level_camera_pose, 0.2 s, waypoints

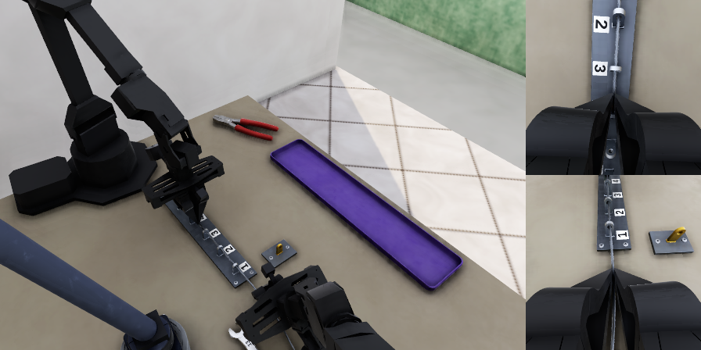R -3 650 387, -38 74 55, 80 -4 60, 1. L -132 641 552, 11 99 -13, -79 0 -61, 1. Camera 671, 0 69 72, 100 0 0
R499662347462574555580496560001 L467660388511599487421500439001

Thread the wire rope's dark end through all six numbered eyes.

R499662347462574555579496561000 L467660388511599487421500439000
